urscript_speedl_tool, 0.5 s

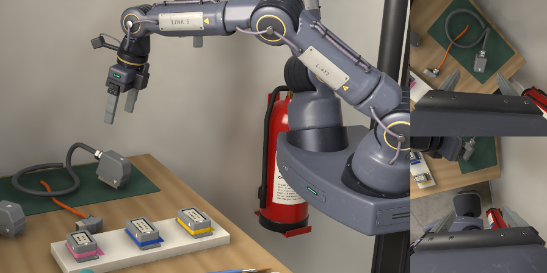R -27 327 1623, 0 100 0, -33 0 94, 110. L -183 483 1503, -23 97 9, 38 0 93, 85. Camera 677, 1 34 94, 100 -3 0

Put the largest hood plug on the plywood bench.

halt
